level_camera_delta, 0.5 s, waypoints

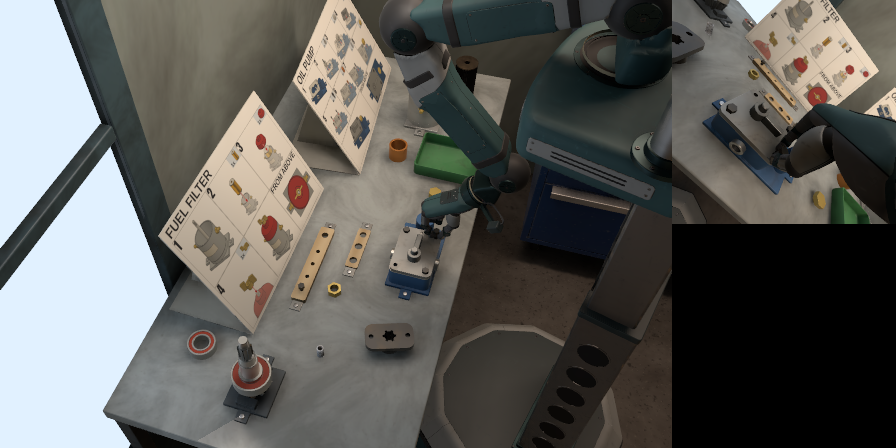R 186 1134 905, -1 100 5, -97 -2 23, 0, tips 16 37 123, 16 56 125, 7 44 66. Camera 1207, -2 77 64, 100 2 0

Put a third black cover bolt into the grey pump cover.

R500500500500500500505t500495500i499504500m500500500
